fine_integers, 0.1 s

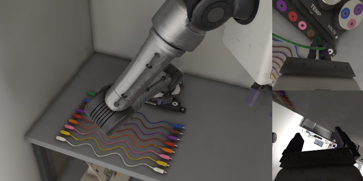R 126 -67 983, -36 61 -71, -31 -79 -52, 94. L 363 184 886, 38 -3 -92, -7 -100 0, 11. Base. Camera -582 568 1827, 71 -22 -66, -29 -96 0
12606,-6712,98304,-24300,2487,5960,9400,36251,18409,88572,30652,-1136,6062,1094,0,0,0

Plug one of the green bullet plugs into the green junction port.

12597,-6707,98307,-24299,2486,5961,9400,36258,18410,88563,30696,-1128,5938,2594,-5,-6,4
